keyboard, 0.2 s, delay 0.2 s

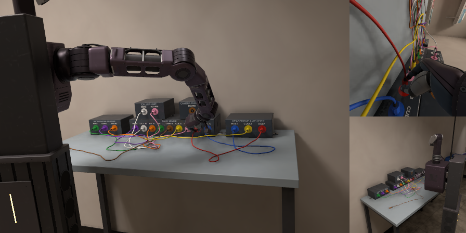R 70 319 1287, 26 62 74, -95 0 33, 3, tips 13 28 104, 13 50 105, 6 38 53, -9 36 47, -18 35 43. Base. Camera 363, -2 19 98, 100 8 0

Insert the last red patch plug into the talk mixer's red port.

> a2 f1 s4 z9 thumb -1 -4 0 index -1 4 0 middle 0 -1 2 ring 0 -1 1
